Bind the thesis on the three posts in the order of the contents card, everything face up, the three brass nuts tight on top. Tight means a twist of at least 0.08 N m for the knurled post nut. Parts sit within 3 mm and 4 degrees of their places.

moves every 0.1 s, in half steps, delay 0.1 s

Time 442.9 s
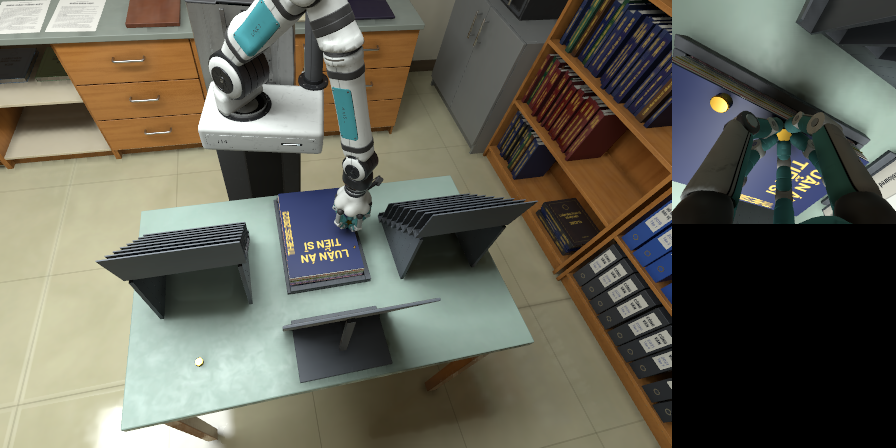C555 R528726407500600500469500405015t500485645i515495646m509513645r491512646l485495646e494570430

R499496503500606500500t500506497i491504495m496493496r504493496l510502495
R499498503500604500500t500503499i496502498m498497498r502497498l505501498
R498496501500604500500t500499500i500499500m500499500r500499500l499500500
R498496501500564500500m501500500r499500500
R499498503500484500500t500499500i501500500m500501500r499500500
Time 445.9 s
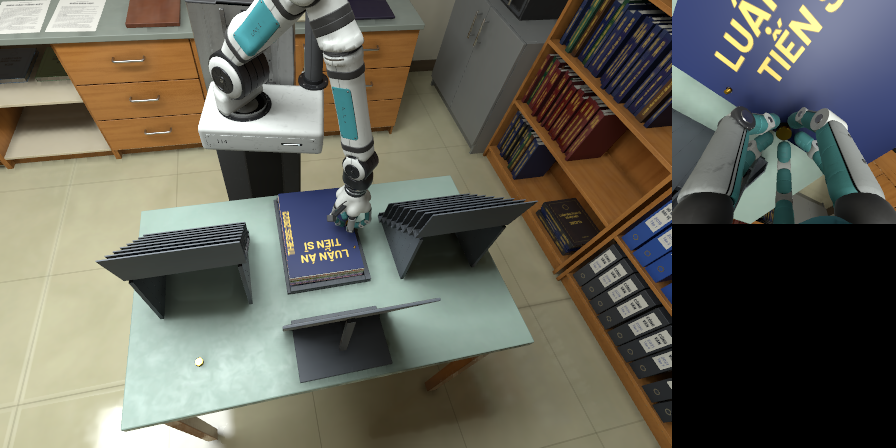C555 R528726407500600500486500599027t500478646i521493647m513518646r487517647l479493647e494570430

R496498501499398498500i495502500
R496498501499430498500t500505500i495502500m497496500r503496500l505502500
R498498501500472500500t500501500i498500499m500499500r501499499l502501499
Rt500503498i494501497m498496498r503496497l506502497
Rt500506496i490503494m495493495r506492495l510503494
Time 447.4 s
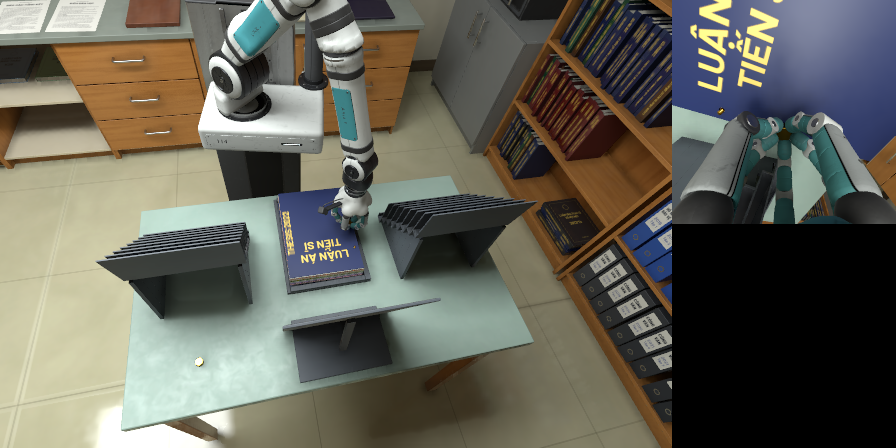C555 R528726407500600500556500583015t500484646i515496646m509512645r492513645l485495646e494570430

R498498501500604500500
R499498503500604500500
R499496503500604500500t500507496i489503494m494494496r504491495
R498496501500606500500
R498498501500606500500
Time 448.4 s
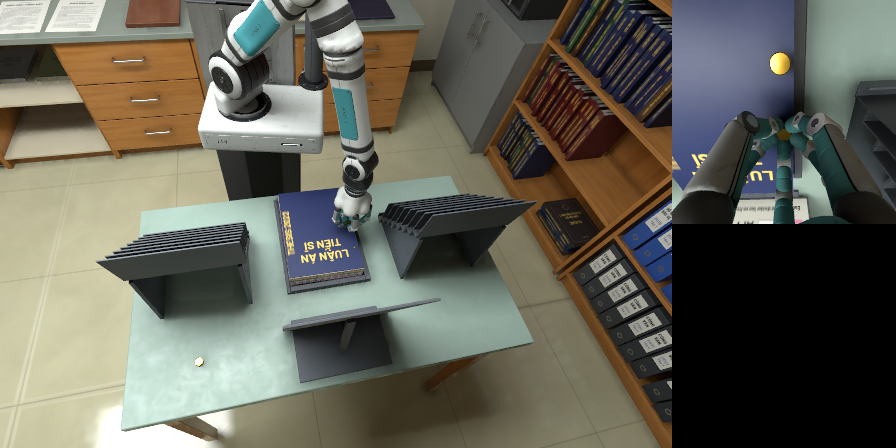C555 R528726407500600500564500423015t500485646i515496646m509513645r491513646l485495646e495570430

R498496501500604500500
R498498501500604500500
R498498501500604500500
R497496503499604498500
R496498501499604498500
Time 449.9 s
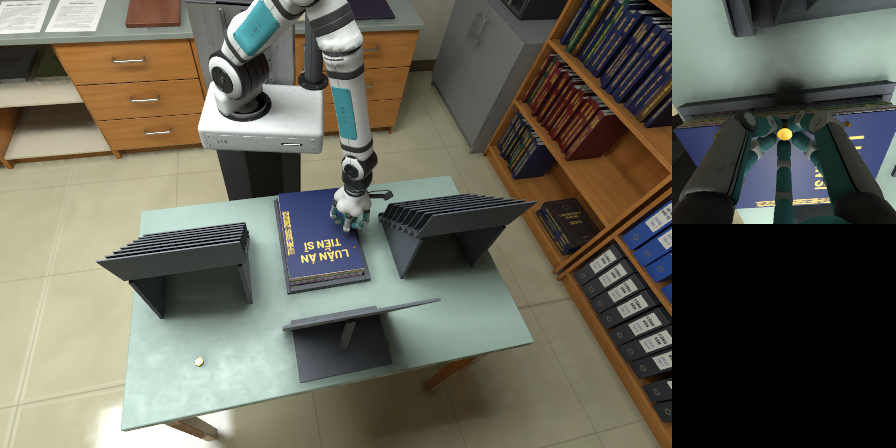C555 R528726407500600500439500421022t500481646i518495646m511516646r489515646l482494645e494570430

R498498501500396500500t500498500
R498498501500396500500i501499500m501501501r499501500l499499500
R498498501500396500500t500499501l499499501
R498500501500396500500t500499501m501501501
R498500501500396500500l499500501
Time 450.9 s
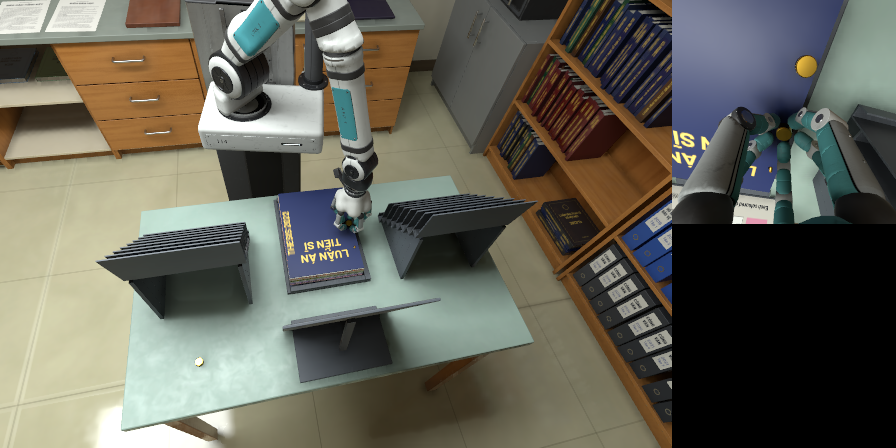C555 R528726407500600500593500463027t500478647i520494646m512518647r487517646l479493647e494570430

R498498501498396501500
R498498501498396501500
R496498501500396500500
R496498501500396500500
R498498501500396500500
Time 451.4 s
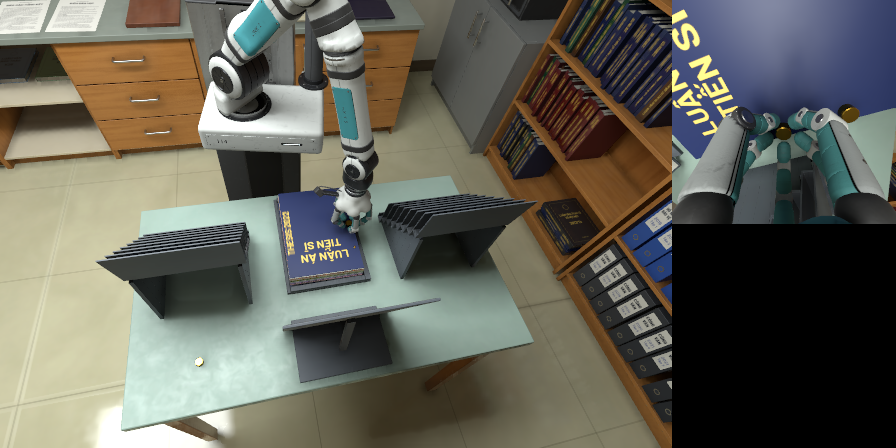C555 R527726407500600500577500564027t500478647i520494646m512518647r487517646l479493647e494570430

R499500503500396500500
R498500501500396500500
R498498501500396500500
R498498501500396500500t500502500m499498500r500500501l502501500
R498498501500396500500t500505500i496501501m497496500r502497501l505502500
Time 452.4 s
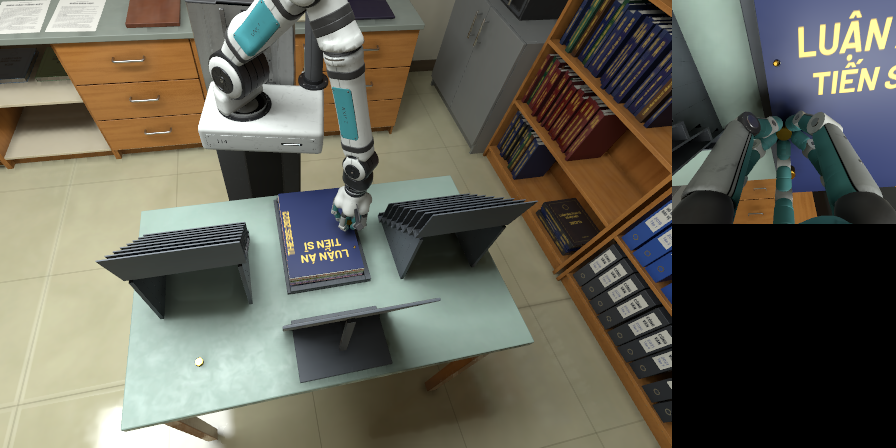C555 R528726407500600500433500574017t500483647i516495646m510513647r490513646l484495647e495570430

R498498501499500498500t500506497i493502496m495493496r504495497l508503496
R498498501499526498500t500507496i490503495m494491494r506493495l510504494
R498496501500570500500t500508496m494490494r506492495l511504494
R498498501500598500500
R498498501500604500500i489504494m492490493r505491494l512504493
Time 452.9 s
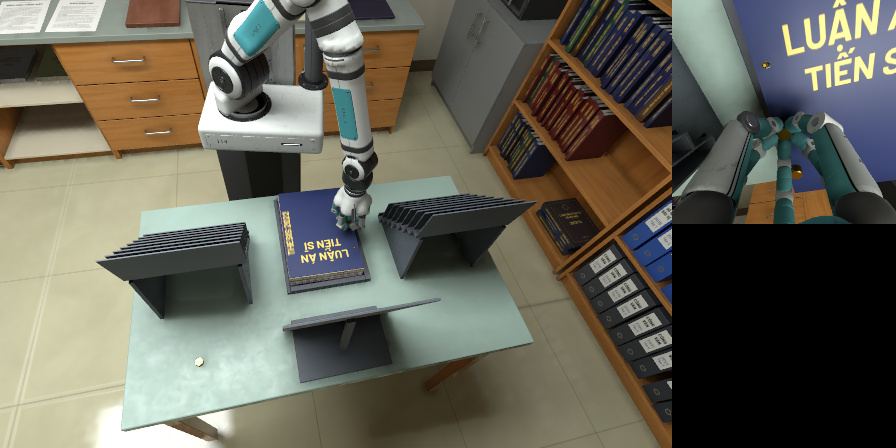C555 R528726407500600500452500588015t500484646i515495646m509512646r491513645l485495646e495570430

R496496501500606500500t500510494i486505492m490488491r507488492l514505491
R496498501500606500500t500512493i485505491m489487490r508487491l516505490
R498498501500606500500m490487490
R499496503500606500500
R499496503499606498500t500511494
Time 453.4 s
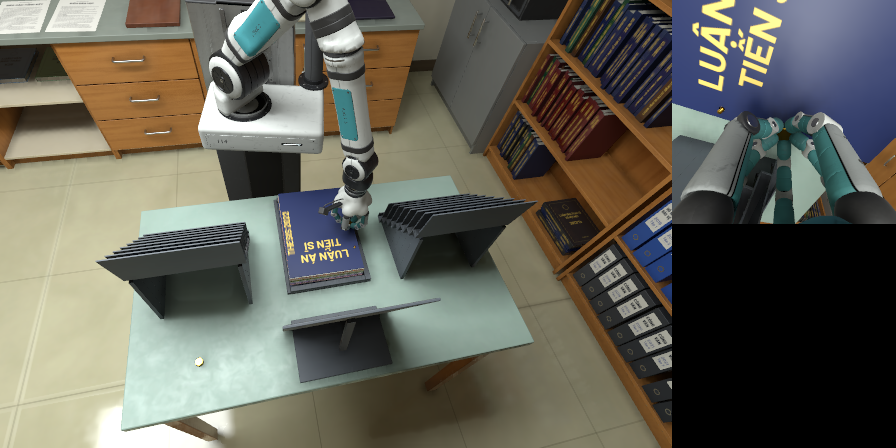C555 R528726407500600500546500589014t500485646i515496645m509512646r491512645l486495646e495570430

R498496501499606498500
R498496501500606500500
R498496501500606500500
R498496501500606500500
R499496503500606500500
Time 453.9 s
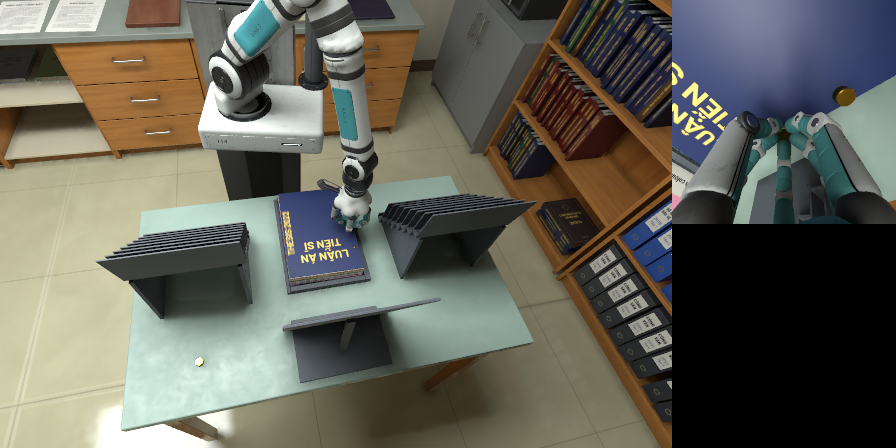C555 R528726407500600500600500500014t500485646i515496645m509512645r491512645l486495646e495570430

R499496503500604500500
R496496501500604500500i485504491r507487492l516506490
R496496501500606500500
R499496503499606498500
R499496503499606498500
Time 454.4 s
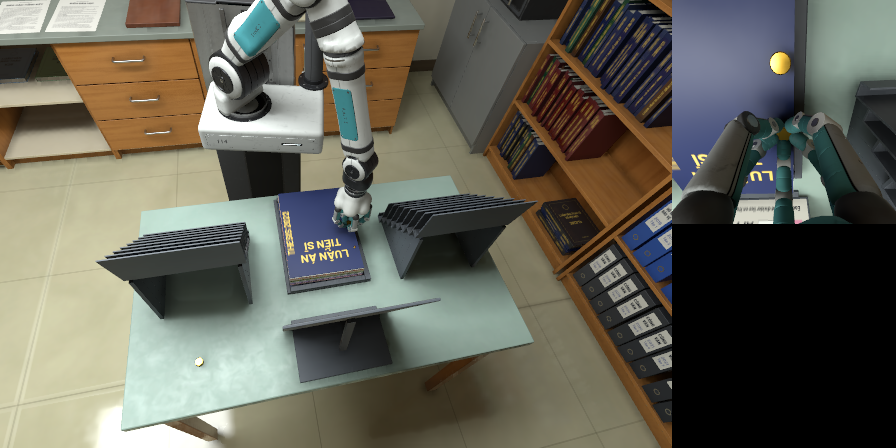C555 R528726407500600500555500417014t500485646i515495645m509512645r491512645l486496646e495570430

R498496501500606500500
R498496501500606500500
R499496503500606500500
R499496503500606500500
R498496501499606498500
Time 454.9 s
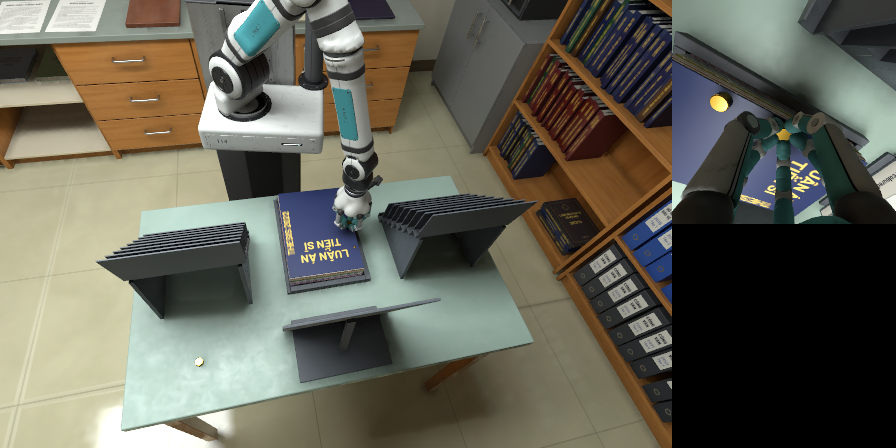C555 R528726407500600500461500408014t500485646i515495645m509512645r490512645l486496646e495570430

R498496501499606498500
R496496501500586500500t500512493i487506492m488489491l517502490
R499496503500544500500i488508492m486490491r505486492l518499490
R499496503i488509492m485491491r503486492l518497490
hold
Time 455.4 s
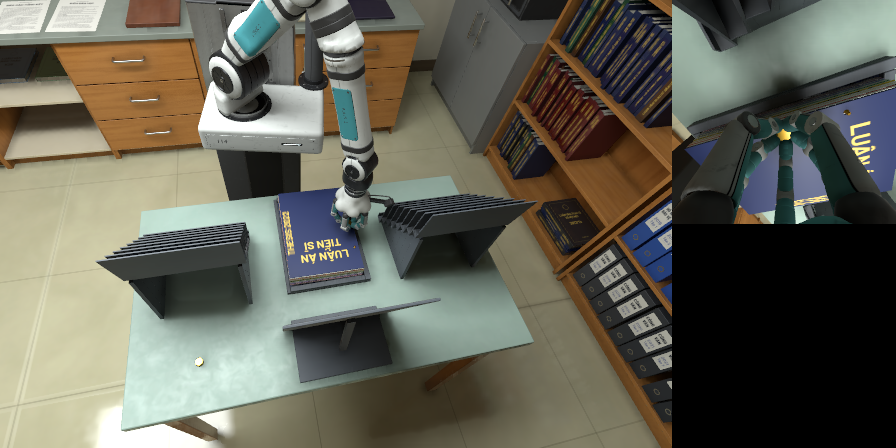C555 R528726407500600500411500454014t500485645i513492645m512510646r493514645l485499645e495570430

Ri489511492m484491490r502485492l518496490
R498496501500520500500
R498496501500562500500m483491490l519495490
R499496503500594500500
R498496501499604498500i489512492m486490490r502485493l519495490
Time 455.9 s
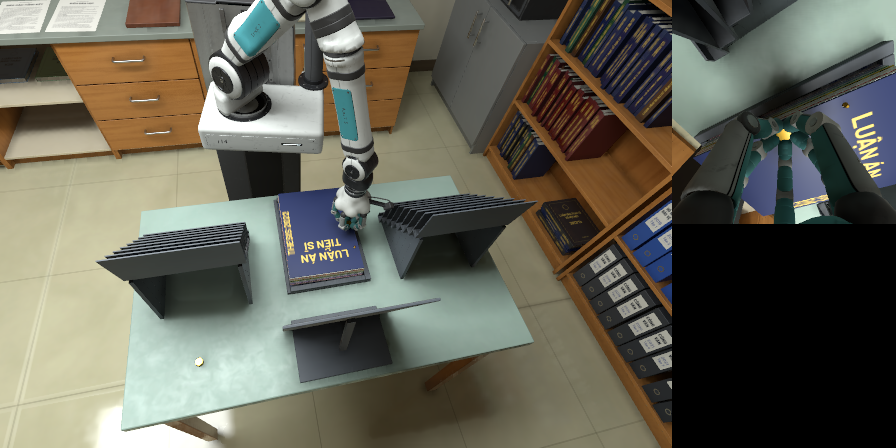C555 R528726407500600500402500481014t500485646i513492645m509512646r492513645l486495645e495570430

R496498501500600500500r505486492l516503490
R495500504500564500500i491508493m484489488r507484490l509510493
R497504505500524500500t500504498i498503499m491493494r507489493l507510495
R497506505t500504498i493501496m495492495r509493494
Rt500505497i492501495m494491494r509492493l510509493
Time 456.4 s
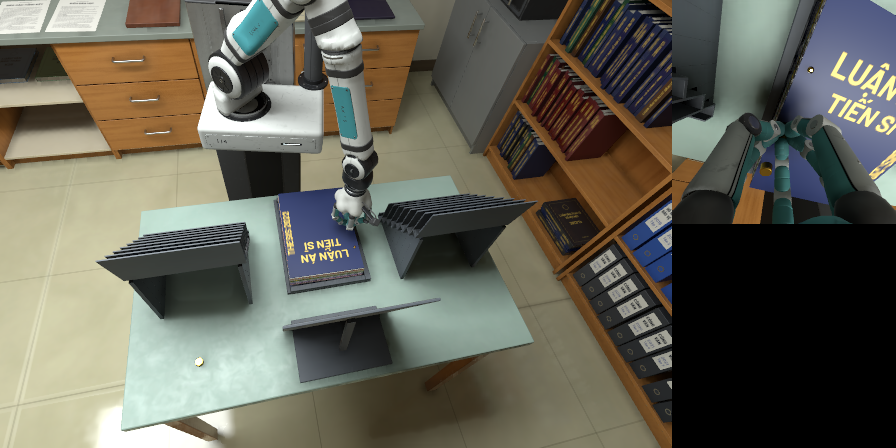C555 R528725407500600500408500538009t500489644i511498643m507510644r490510644l489491644e494569430

R498498501500500500500i490502494m493490493r510491493l511509493
Rt500506496i489502493m492489492r510490492l512508492
R498500501
hold
R498498501500500500500
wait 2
Rl512508492
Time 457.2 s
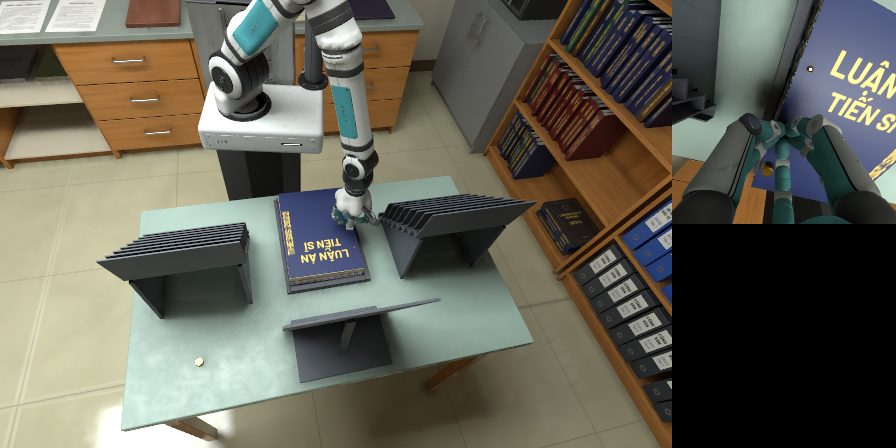C555 R528725407500600500408500539008t500490643i511498643m507510644r490510644l489493644e494569430

hold
Rt500503498i492502495m494491493r508492493l509507494
Rt500495501i500499499m500499498r503500498l499504498
Rt500487503i509496502m506507501r497508501l489501502
Rt500486503i512495503m507509502r495510502l486500503
Rm507509503r494510503l489498503
Rt500496501r497505502
Rl498499501
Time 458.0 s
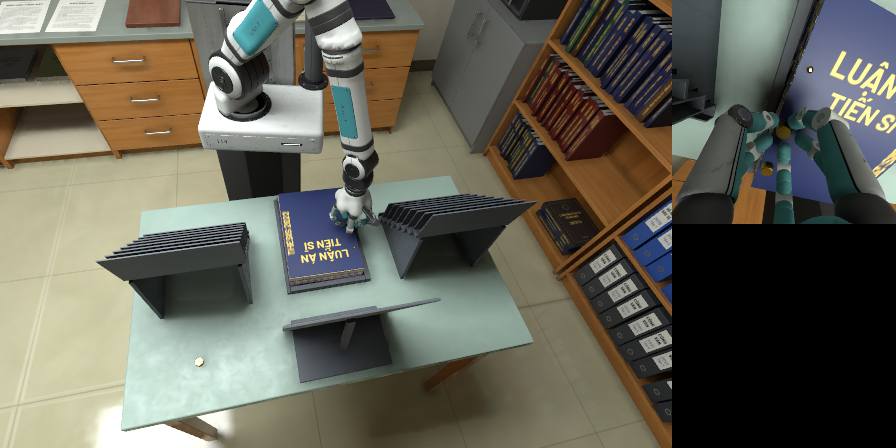C555 R528725407500600500408500539032t500475646i522493646m514519646r486520646l476494647e494569430

Rl500499500
hold
Rl501499500
hold
hold
hold
R498500501500498500500
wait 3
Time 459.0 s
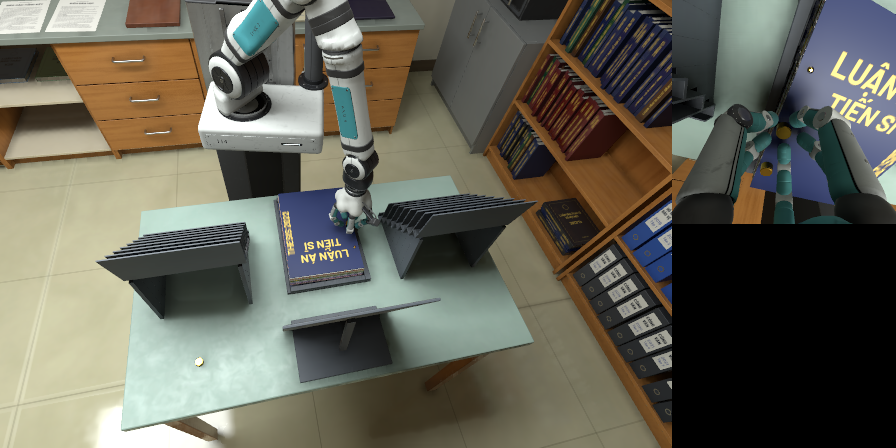C555 R528725407500600500407500538034t500475646i523493646m515520646r486520647l477492647e494569430

R499494503
R499480503e502482499
R496462501e504464499
R498450501e502454499
R498446501e497452503
R498448501e495454504
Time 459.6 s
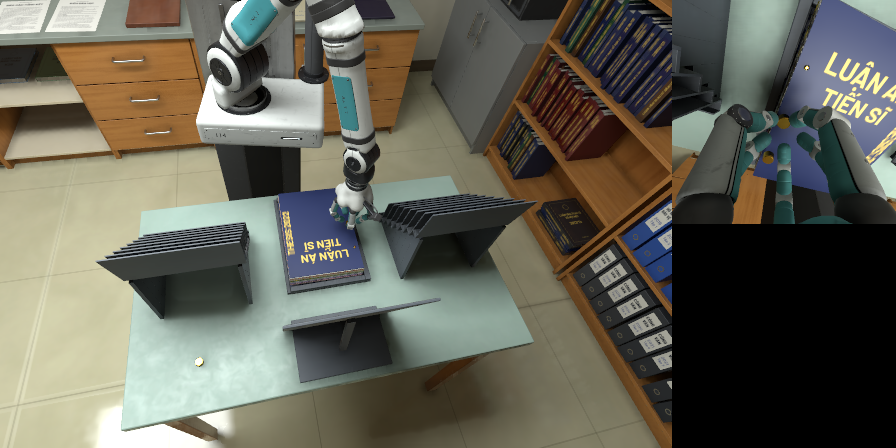C555 R528717407500600500407500538034t500475646i523493646m515520646r486520647l477492647e493559431

R498456501e500460500
R498462501e506464498
R498474501e511472494
hold
hold
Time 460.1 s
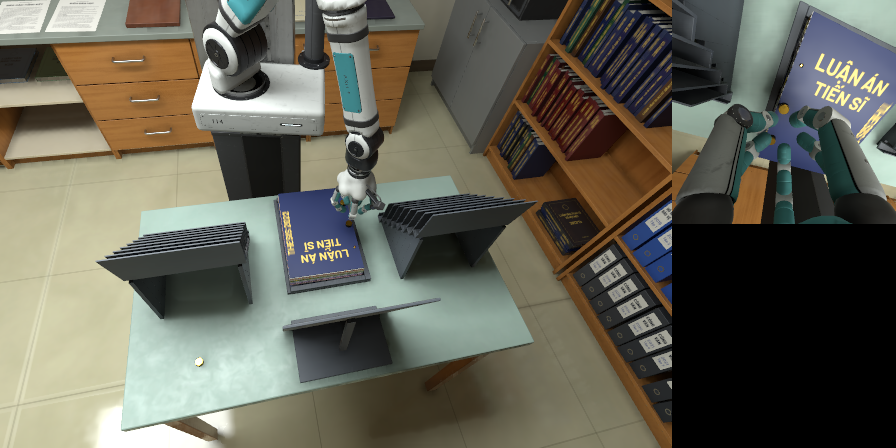C555 R528707407500600500407500538034t500475646i523493646m515520646r486520647l477492647e494551430

hold
hold
hold
R489486487500498500500
R481470466500496500500
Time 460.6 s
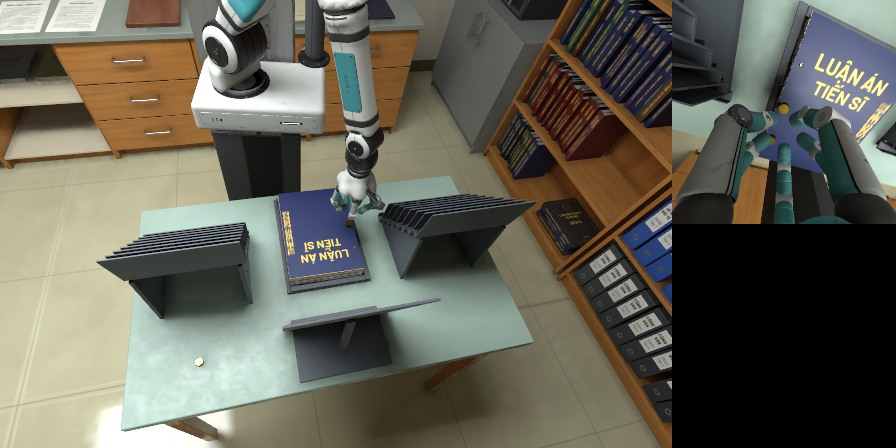C555 R528707407500600500407500537034t500475646i523493646m515520646r486520647l477492647e493551430

R468454447500494500500
R459444433500492500500
R456440424500490500500
R456438422500490500500
R456436422501490502500
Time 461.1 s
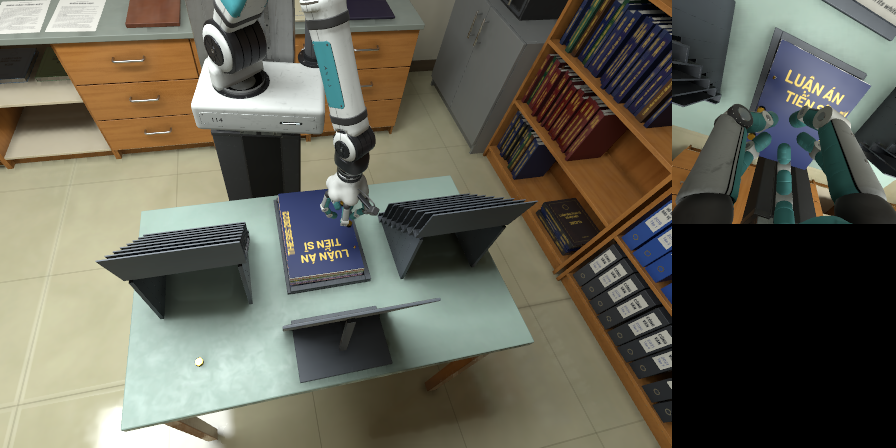C555 R518694390501600500405500531034t500475646i523493646m515520646r486520647l477492647e478544429

R458436423499490503500
R458436423498492501500
R458436423500492500500
R458436421501490502500
R456436422499490503500
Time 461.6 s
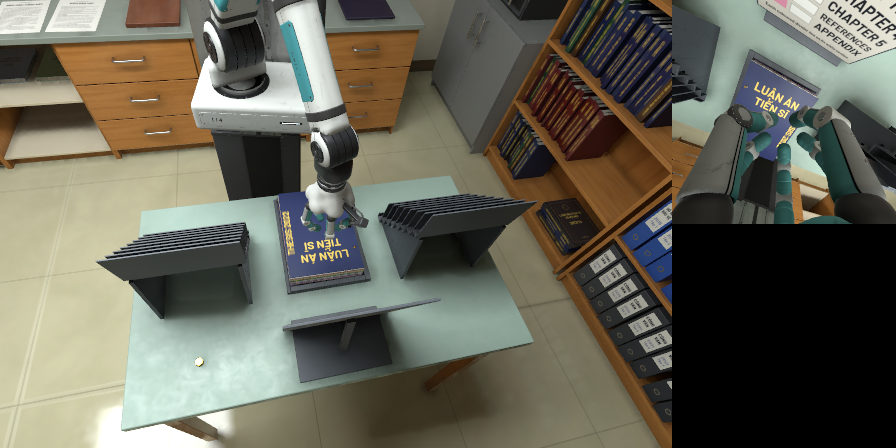C555 R507677369501600501403500523034t500475646i523493646m515520646r486520647l477492647e468541429

R452440423498490501500
R448444424500490500500
R442450424501488502500
R435458424499486503500
R430470426498486501500
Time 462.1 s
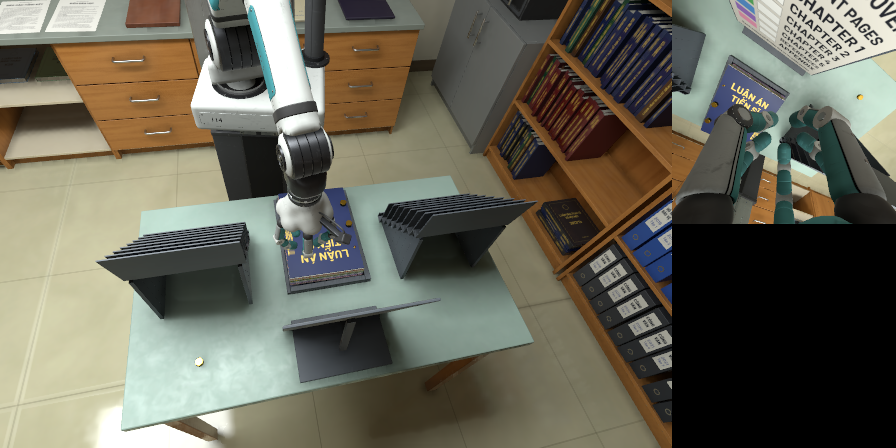C555 R495663349500600501401500513034t500475646i523493646m515520646r486520647l477492647e464542426

R424482428498486501500
R419500432500484500500
R418518436500482500500
R419540444498480501500
R423554451497480499500
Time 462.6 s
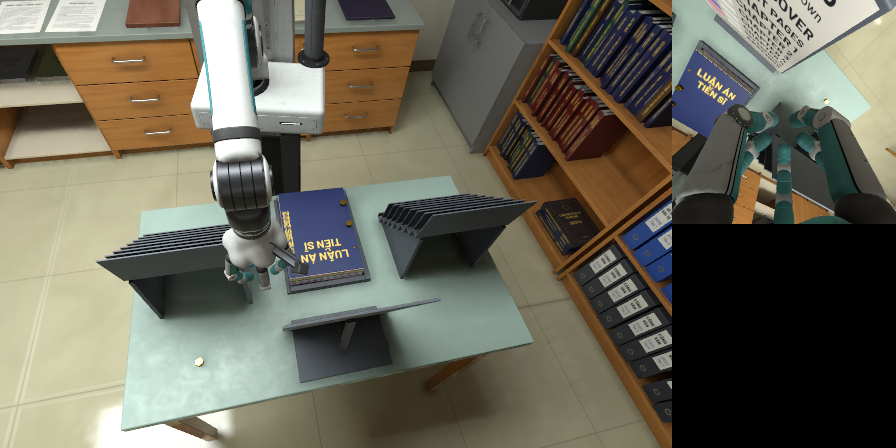C555 R472662328500600501400500497034t500475646i523493646m515520646r486520647l477492647e457548413

R428566458497482499500
R431574463498482501500
R435580469498482501500
R438584472498482501500
R443588474498482501500
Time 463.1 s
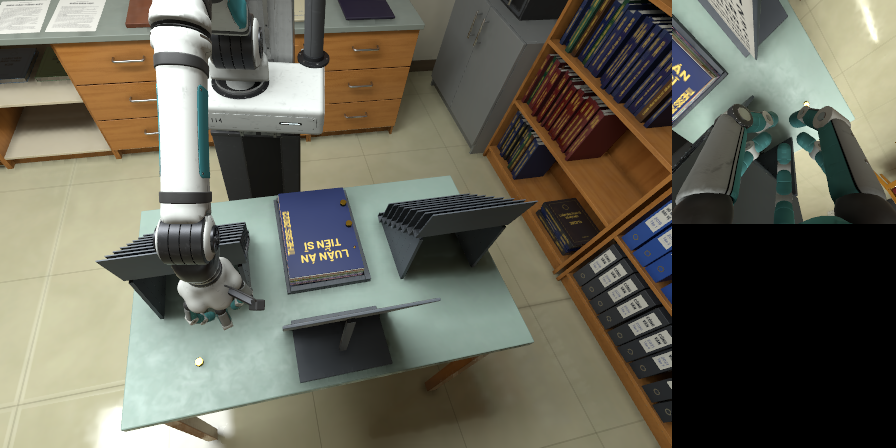C555 R455680318501600501402501481034t500475646i523493646m515520646r486520647l477492647e452557400

R446590477499482503500
R450592481501484504500
R455592483502482506500
R456592483502482508500
R459588484505484509500
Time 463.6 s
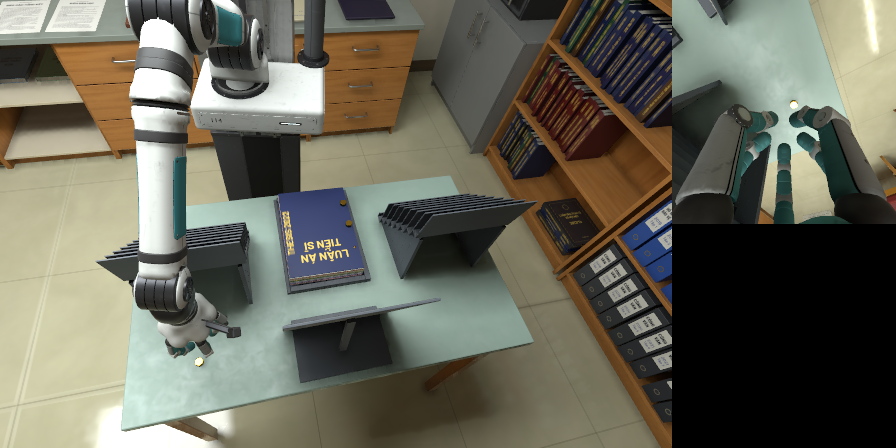C555 R440707311498600502407499463034t500475646i523493646m515520646r486520647l477492647e445577384

R467570490505486509500
R477546493504490507500
R489522497502496506500
hold
hold
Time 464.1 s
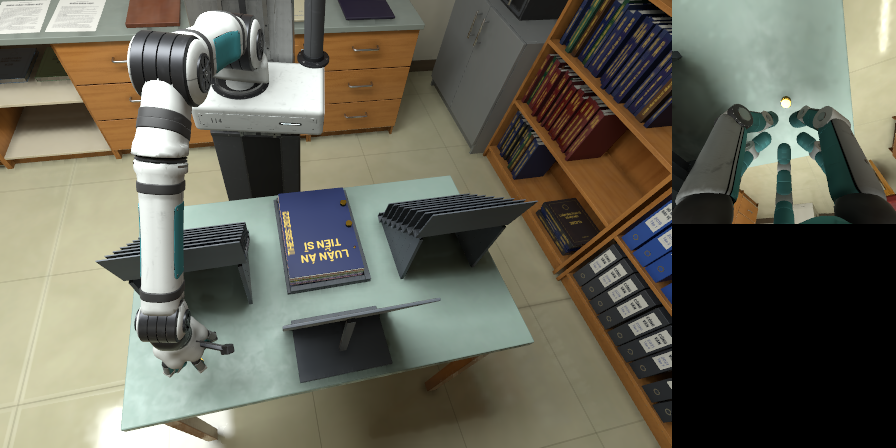C555 R434721309491599507411495455034t500475646i523493646m515520646r486520647l477492647e444588378

hold
hold
hold
R498518501
R499540503
R501558502499500498500
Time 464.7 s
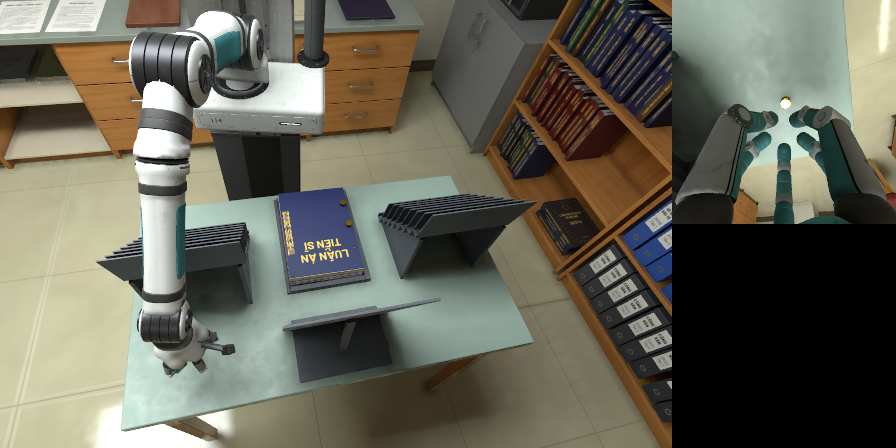C555 R434724309491599506411495455034t500475646i523493646m515520646r486520647l477492647e444591377

R501564502
R501558502
R501544502
R501530502
R499520503
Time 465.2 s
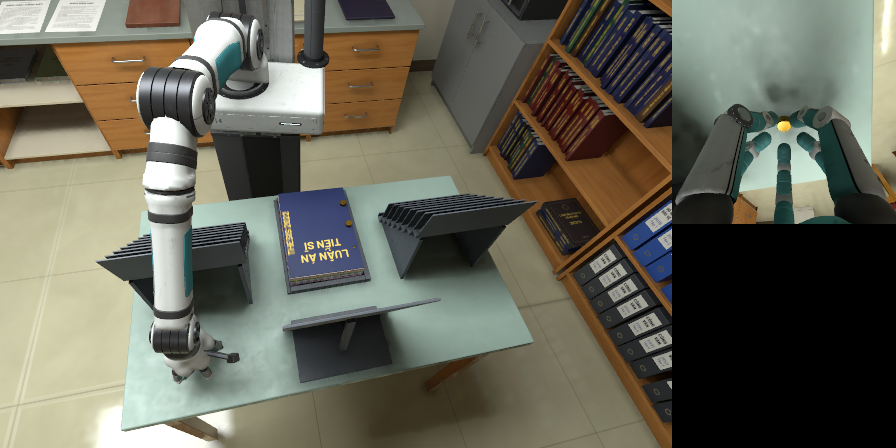C555 R434739309492599506411495455034t500475646i523493646m515520646r486520647l477492647e444602374

R499510503
hold
hold
hold
Rt500503500i497501500m498497500r502497500l504501500
Rt500507500i494502500m496495500r503495500l505502500
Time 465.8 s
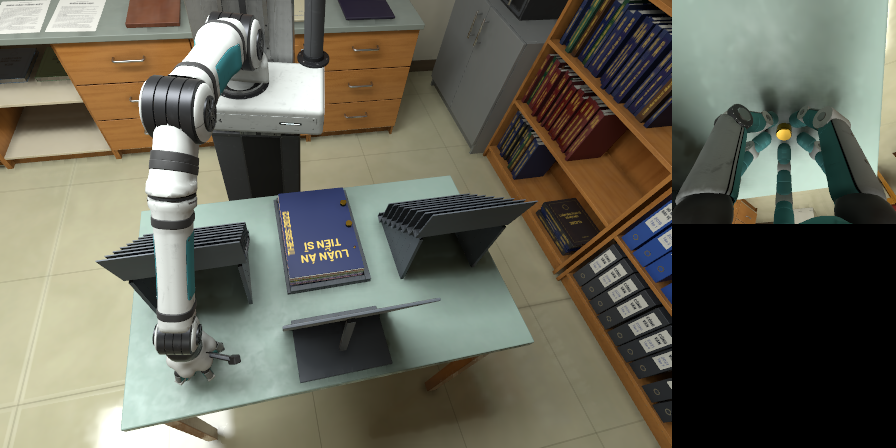C555 R434741309492599506411495455033t500475646i523493646m515520647r486520647l477492647e444603374

Rt500509500i494502500m496494500r503495500l505502500
Rt500505500r503495500l506502500
Rt500504500i495501500m497496500r504495500l506502500
Rt500502499i496501499m497497498r503496498l505502498
Rt500506497i492502496m495493496r505493495l508503495
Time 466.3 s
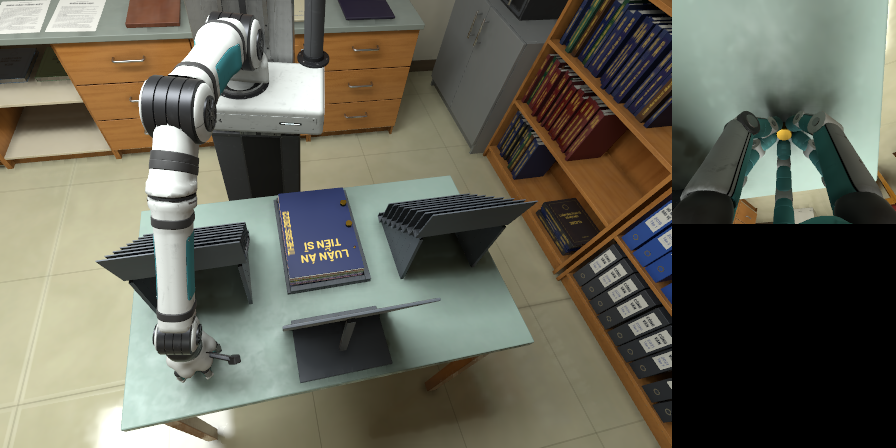C555 R434741309492599506411495455017t500484647i516495647m510514647r490514648l484495647e444603374

Rt500507496i491503494m494491494r506491493l510503493
Rt500505497i493503496m496494496r504494496l507502496
hold
Rl506503497
hold
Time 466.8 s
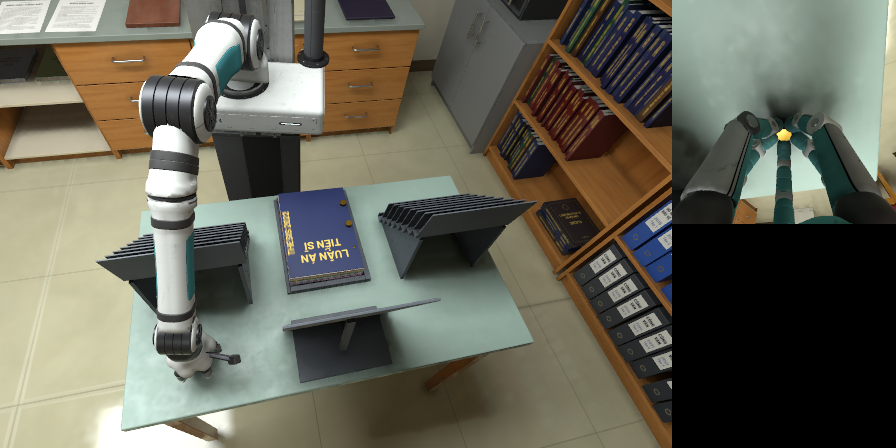C555 R434741309492599506411495455015t500485646i515495646m510513646r491513646l485495646e444603374

hold
R501476502500498500500
R505452503499496498500
R521432508496488493500
R539422517494480489500
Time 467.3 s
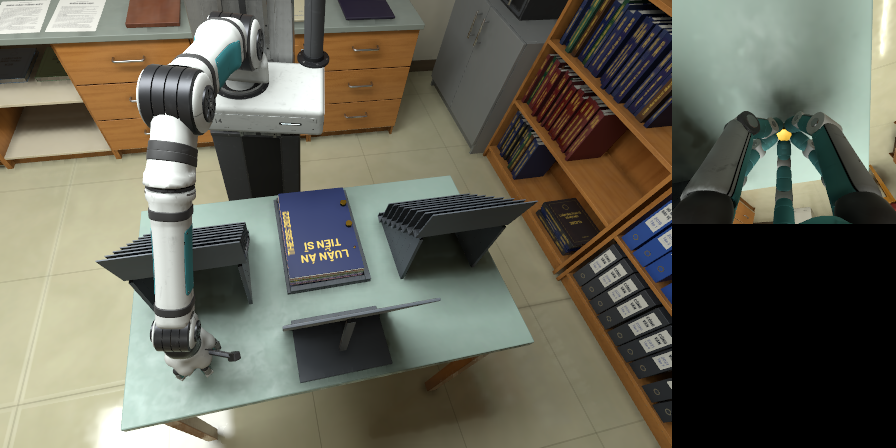C555 R436733309494600504413496451015t500485646i515495646m510513646r491513646l485495646e445595376

R551414521496474489500
R557410526497472490500t500506497i492504495m495493496r504493496l507503496
R558410529498470494500m494492495r504492495l508504495
R557410532499468496500t500507496i490504494m494491494r505491495l510504494
R553410533499466498500
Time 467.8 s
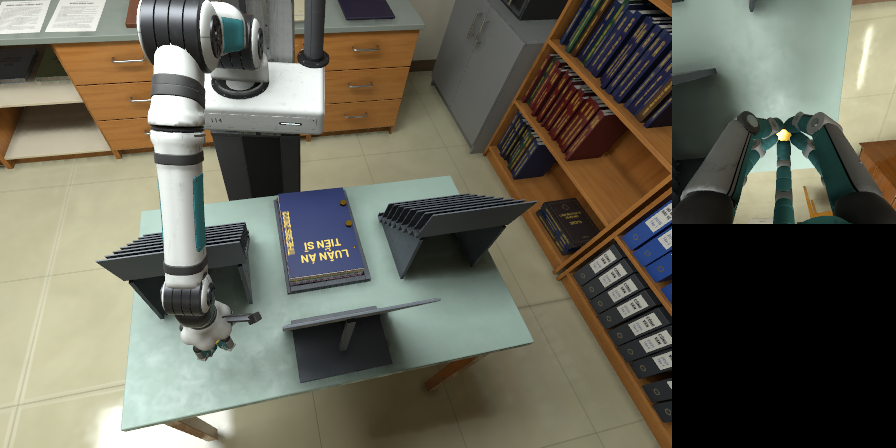C555 R452709316500600500429500429015t500485646i514495645m509513646r490513646l485495646e451573387

R552410536499464498500l509504495
R550410538502456499500
R551412540503450501500
R553418546503440501500
R555426552503428501500
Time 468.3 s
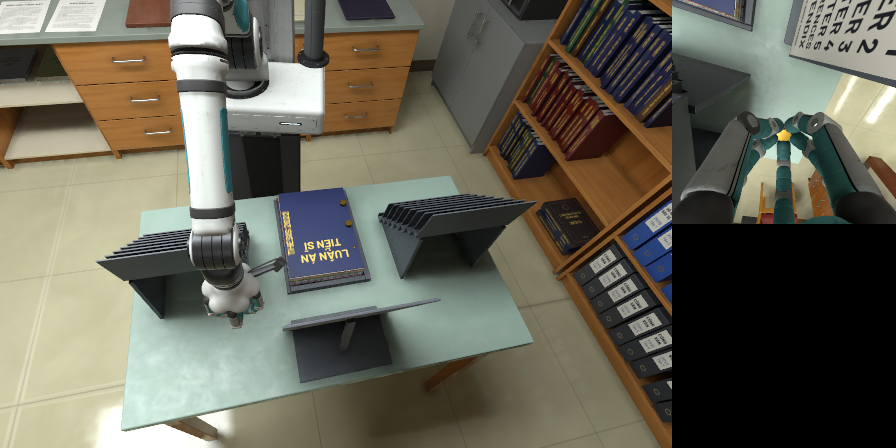C555 R466686326499600500466500406015t500485645i514495645m509513646r490513646l485495646e457556402

R555446552502418499500
R557470551502414499500
R555490552502412499500
R555504552501410497500
R556518555501410497500
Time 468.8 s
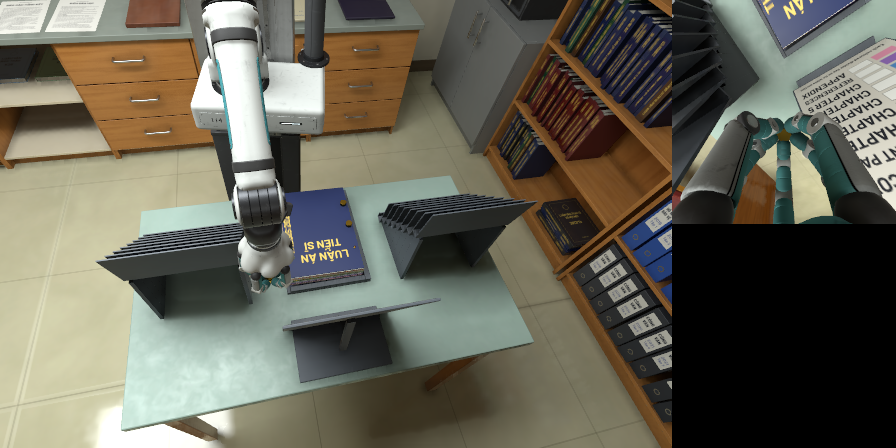C555 R482679340500600500545500410015t500485645i514495645m509513646r490513646l485495646e463548413

R562526560499410498500
R565532565499414498500
R567538571500418500500
R568542573500424500500
R570542572500430500500
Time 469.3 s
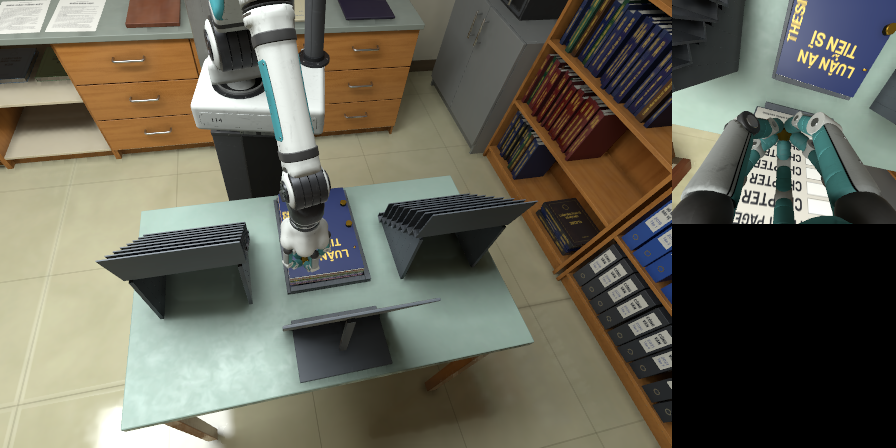C555 R500689357500600500595500469015t500485645i514495645m509513646r490513646l485495646e472548416

R568540573499434498500
R568542573499434498500
R567542571499432498500
R567542571499430498500
R565542571499430496500
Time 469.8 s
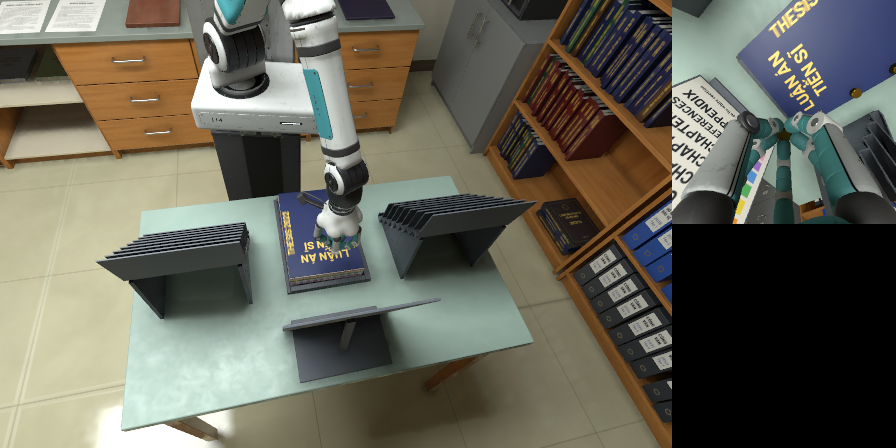C555 R518700374500600499597500525015t500485645i514495645m509513646r490513646l485495646e482551418

R562540568498434494500
R547532554498448494500
R531520538499464496500
R515508520501482496500
R502502508501494497500t500505498i494504497m497494497r503494497l505504497
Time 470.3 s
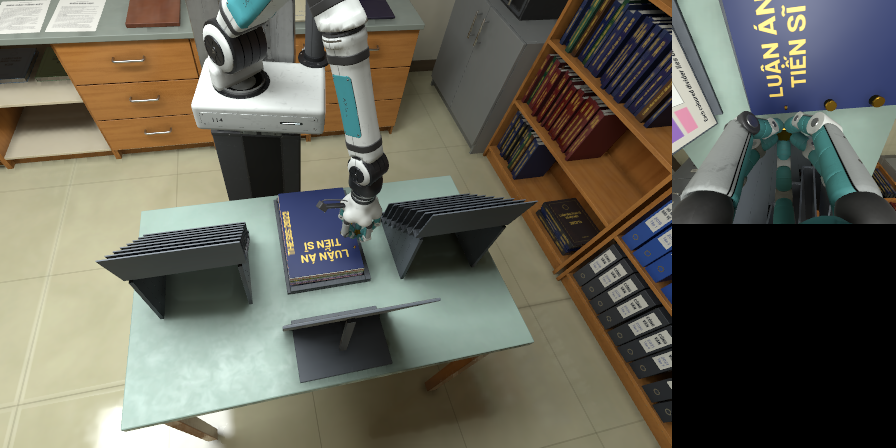C555 R532709388504600499573498568015t500485645i514495645m509513646r490513646l485495646e494556421

hold
hold
R498512501
R498528501499502498500
R499544503
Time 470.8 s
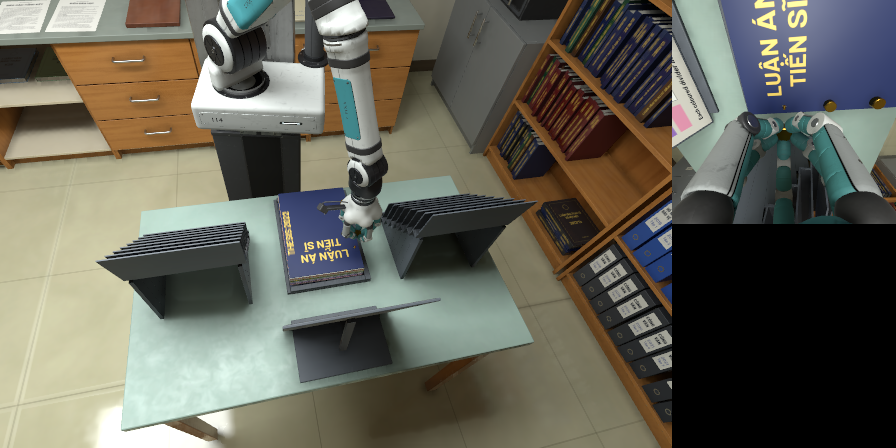C555 R531712388504600499573497568015t500485646i515496646m509513646r490513646l485496646e495558419

R499554503
R498550501500502500500
R498538501500498500500i493503495m496493496l506503497
R498522501498480501500i493503496l505502497
R498510501496460499500
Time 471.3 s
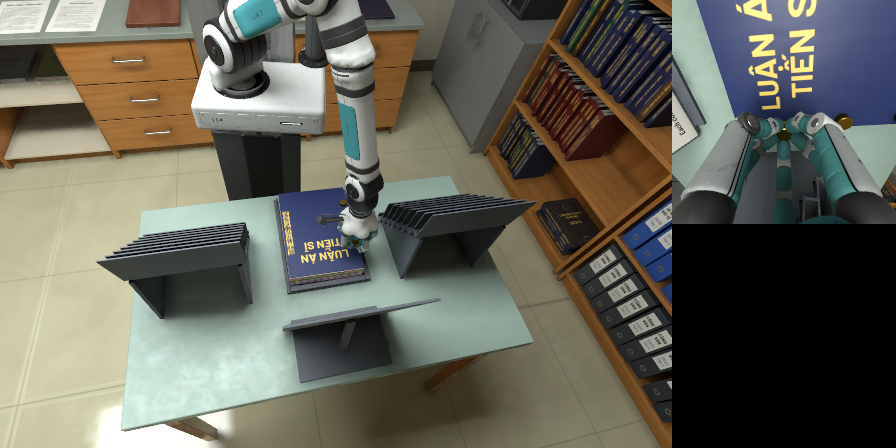C555 R531724388504600499570498572015t500485646i515496645m509513646r490513646l485495646e501566414

R498504501497450499500
R498502501498448501500l506503497
R500500500496450501500t500506496i492504495m495492495r505492495l507503496
R501500504496448501500t500507496i491504494m494491494l509504495
R500500506498448501500i490504494r506491494
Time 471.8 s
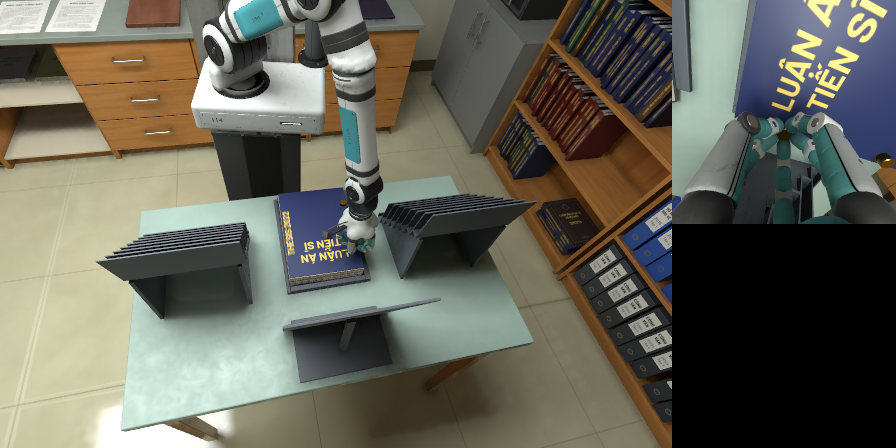C555 R532725388504600498529500596015t500485645i514496645m509513646r490513646l485495646e502567413

R496500506498448501500t500507496
R495500504498450501500
R494500502498450501500i491504495r506491495
R496500499498450501500
R497500499498450501500
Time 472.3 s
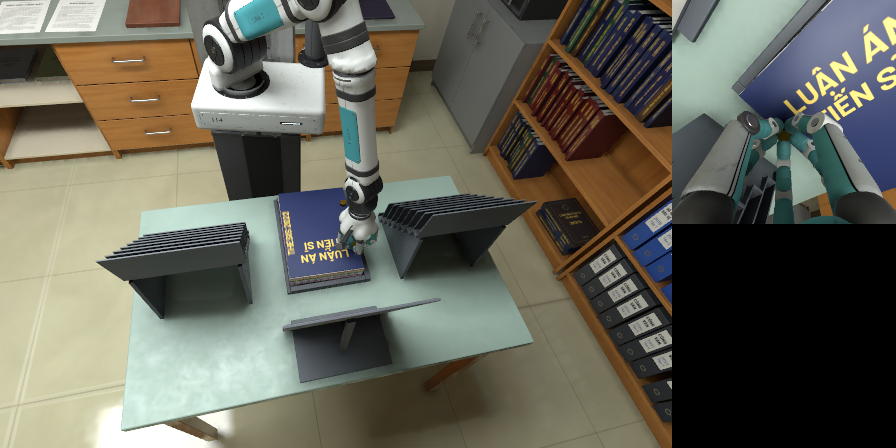C555 R531725388504600499481502598015t500485645i514495645m509513645r490513646l485495646e502567413

R498500501498450501500
R499500503497452499500
R499500503497470499500
R499498503
Rt499506497i492503496m496492496r505493496l507504497
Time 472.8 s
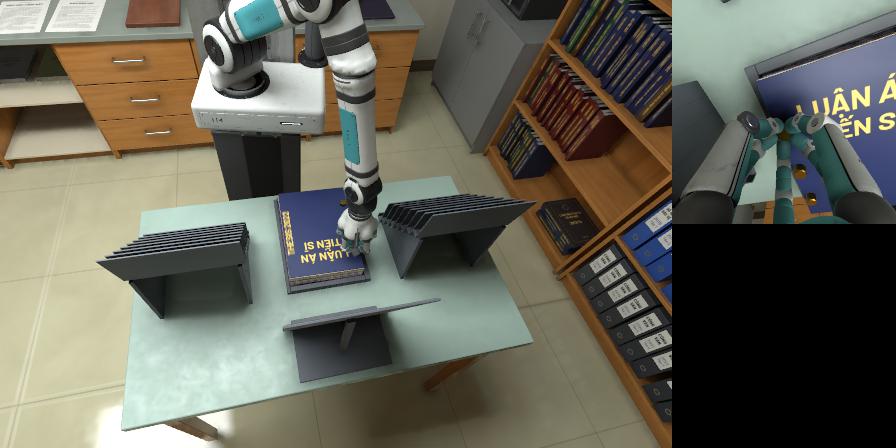C555 R532726388505600498451504587015t500485645i514495645m509513645r490513646l485495646e502568413

R499498503500500500500t499505498i494503497m497493497r504495497l505503498
R499498503500506500500t499506497i492503496m496492496r505493496l507504497
R499498503503540501500t499506497i494503496m497493496r504495497l505503497
R499500503504576501500
R499500503503592501500i492504495m495493495r503493496l506503496
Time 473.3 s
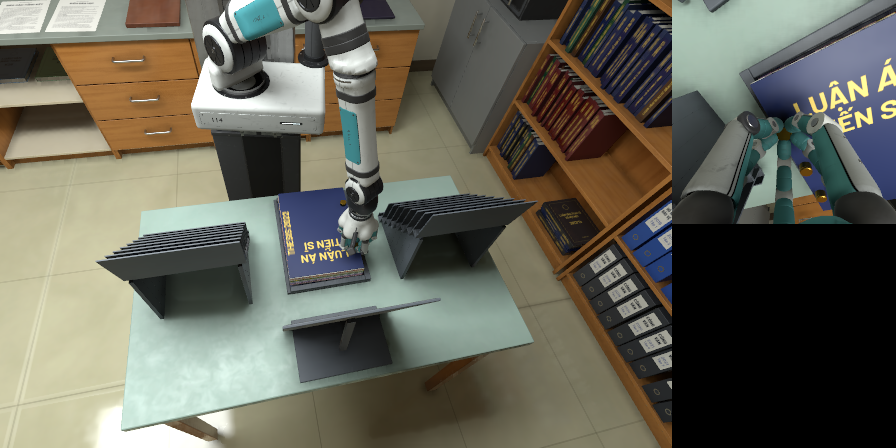C555 R532726388504600499478502597015t500485646i515495646m510512646r491513646l485496646e502568413

R499500503503594501500t499507496i491504495m494493495r503492495l507503496
R499500503503596503500t499508495i490505494m493492494r504490494l509503495
R498500501503596503500r504491495
R499500503503596501500
R499498503502600499500
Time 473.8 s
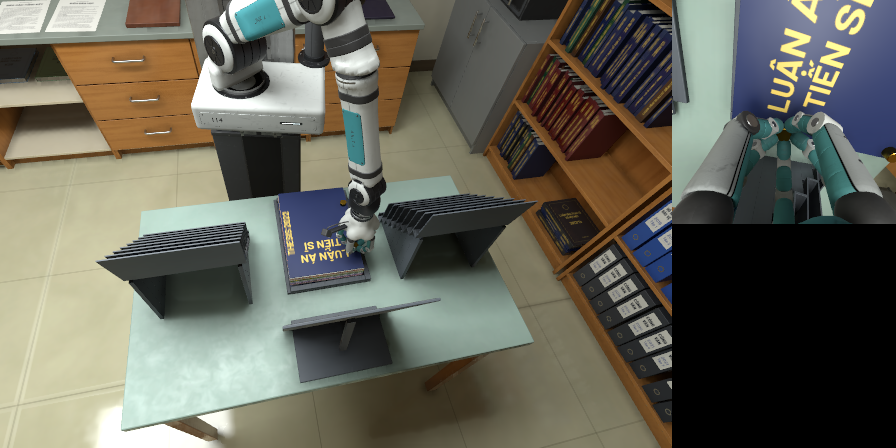C555 R532726388501600500562500579015t500485645i515495645m509512645r491513646l485495646e503568413

R499498503500604500500
R499498503501606502500
R499498503502606499500
R498498501502606499500
R498498501500606500500
